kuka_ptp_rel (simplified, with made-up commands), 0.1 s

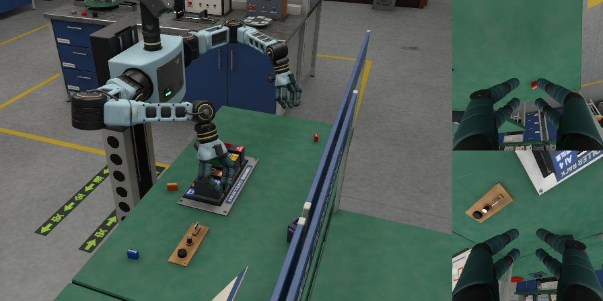R joints -26 108 26 126 78 -75 -9, 452 -360 161, 34 -22 -91, 54 84 0, 26, tips 18 -21 131, 19 21 131, -19 21 131, -19 -21 131. L joints 93 73 -93 113 -96 66 106, 510 279 136, 36 -18 -92, 43 90 0, 25, tips 19 21 131, 19 -20 131, -19 -21 131, -19 20 131. Torso joints 649. Base. Camera 846 -1317 939, -31 78 -54, 93 36 -1

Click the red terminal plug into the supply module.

R: GRIP(25.7)
L: PTP_REL {A1 -1.43, A2 -4.08, A3 0.54, A4 -6.68, A5 3.64, A6 -0.35, A7 -9.65}
L: GRIP(25.7)
